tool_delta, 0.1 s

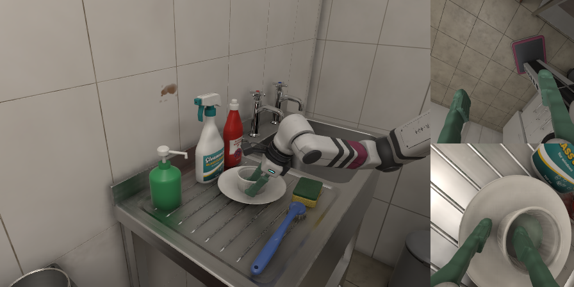R 108 459 680, -41 89 22, 21 -14 97, 32. L 331 127 -57, 0 100 0, -10 0 99, 100. Camera 499, 0 44 90, 100 -1 0

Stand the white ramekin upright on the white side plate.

R500500488 L500500500
